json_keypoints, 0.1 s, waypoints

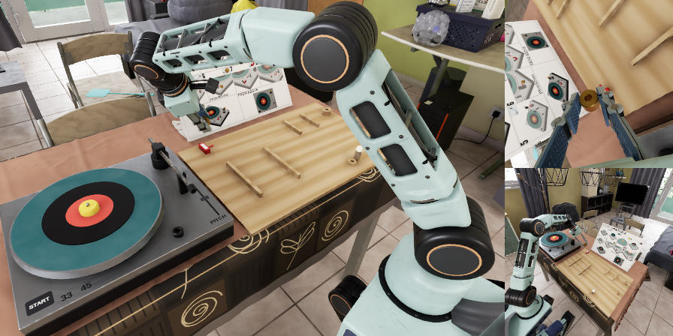R 645 11 138, 22 -55 -81, -73 45 -51, 31. Base. Camera 39 476 583, 52 -58 -63, -73 -69 2
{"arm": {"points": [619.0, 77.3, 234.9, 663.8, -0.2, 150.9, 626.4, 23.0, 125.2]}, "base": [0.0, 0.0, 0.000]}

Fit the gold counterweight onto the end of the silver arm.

{"arm": {"points": [626.7, 99.0, 251.3, 671.0, 39.9, 156.2, 661.3, 53.5, 145.3]}, "base": [0.1, 0.6, 0.000]}
